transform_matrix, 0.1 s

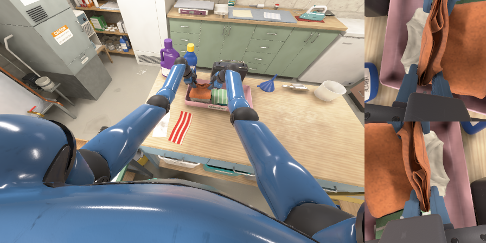R 797 -38 97, 33 38 -86, 93 0 36, 18. L 797 74 96, 33 -38 -86, -93 0 -36, 26. Base. Camera 98 15 703, 52 11 -85, 21 -98 0
right matrix: -0.134 0.934 0.332 0.797 0.924 -0.003 0.381 -0.038 0.357 0.358 -0.863 0.097; gripper: 0.018
left matrix: -0.133 -0.933 0.334 0.797 -0.925 -0.003 -0.379 0.074 0.355 -0.359 -0.863 0.096; gripper: 0.026
base: 0.000 0.000 0.000

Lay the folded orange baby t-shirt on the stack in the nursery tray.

right matrix: -0.136 0.931 0.339 0.798 0.924 -0.004 0.383 -0.038 0.358 0.365 -0.859 0.097; gripper: 0.031
left matrix: -0.134 -0.933 0.335 0.797 -0.925 -0.003 -0.379 0.074 0.354 -0.360 -0.863 0.097; gripper: 0.031
